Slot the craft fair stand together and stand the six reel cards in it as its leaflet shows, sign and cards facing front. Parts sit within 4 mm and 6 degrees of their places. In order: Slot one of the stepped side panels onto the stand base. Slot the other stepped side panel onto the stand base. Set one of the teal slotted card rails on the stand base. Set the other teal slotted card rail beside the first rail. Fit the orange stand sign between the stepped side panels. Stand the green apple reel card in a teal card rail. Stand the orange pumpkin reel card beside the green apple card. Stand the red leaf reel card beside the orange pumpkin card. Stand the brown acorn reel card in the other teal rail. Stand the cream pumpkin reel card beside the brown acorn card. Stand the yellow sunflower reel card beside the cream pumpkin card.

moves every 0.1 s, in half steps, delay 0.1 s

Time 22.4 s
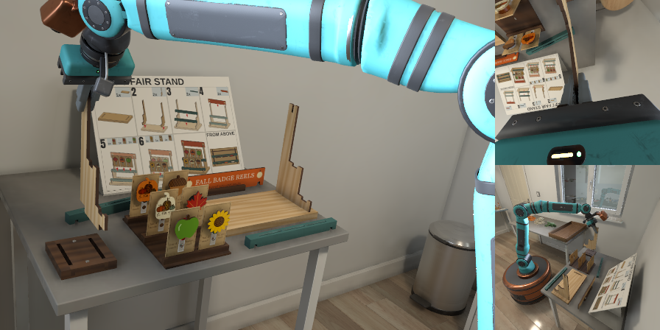C519 R434558472467582547418500443006

R606436575
R607442577
R607452582
R608458586
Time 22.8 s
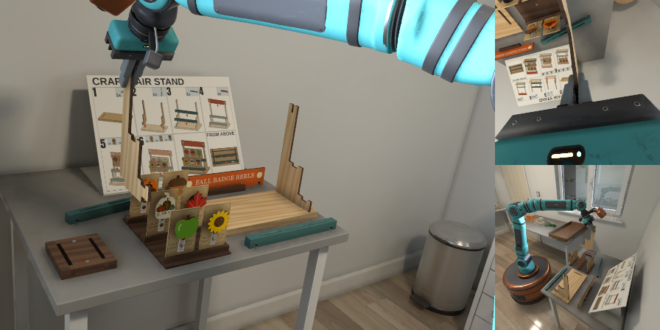C519 R452547485467582547418500443006

R608470591
R607480594
R603494597
R601510599
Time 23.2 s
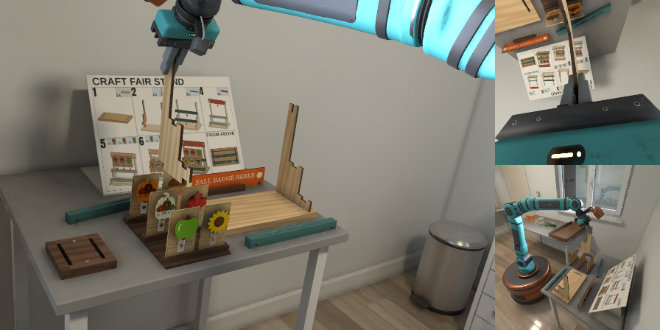C519 R467543498467582547418500443006

R592532597
R585552594
R570576584
R556596570
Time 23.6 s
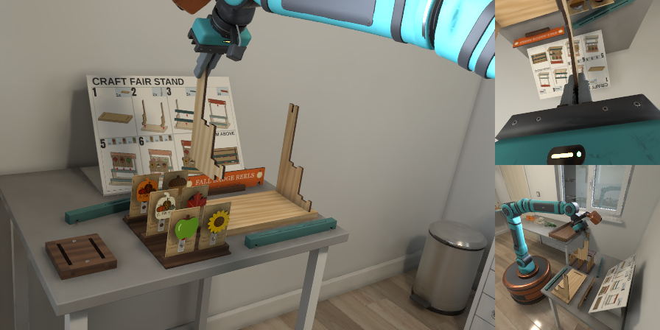C519 R481547514467582547418500443006

R539610552
R525614534
R514598519
R508574507
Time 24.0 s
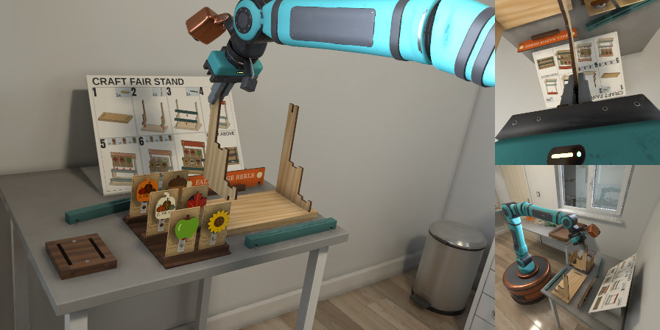C519 R488564524467582547418500443006

R506542502
hold
hold
hold
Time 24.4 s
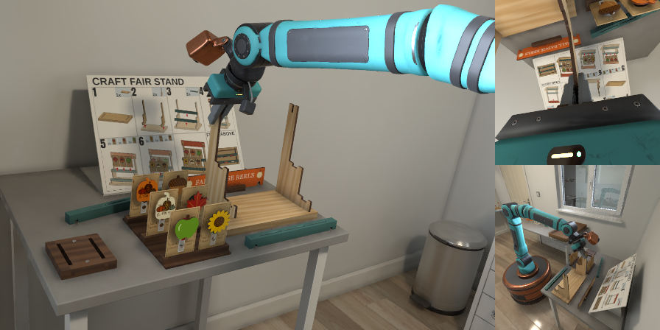C519 R489574525468582547418500443006

hold
R503498497
R501500496
R502502494
R501504496
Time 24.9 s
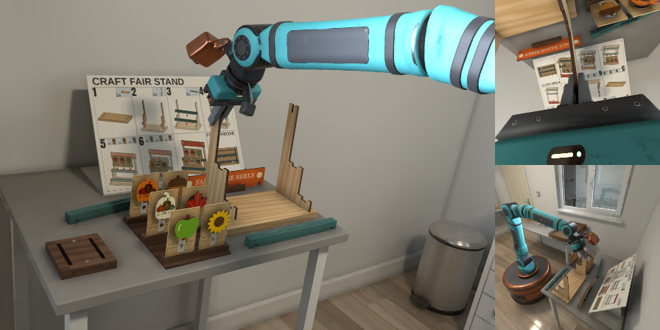C519 R489574525468582547418500443006

R503508497
R503508499
R503510499
R503510499
